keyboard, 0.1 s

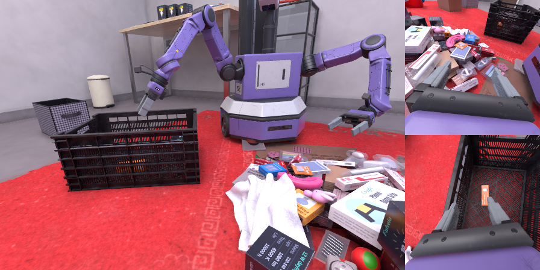R -249 167 775, -55 81 -21, -36 0 93, 66. L 580 285 796, -88 36 -31, -31 7 95, 94. Camera 461, -1 34 94, 100 4 0

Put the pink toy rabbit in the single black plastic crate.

R> d20 r1 s13 q4
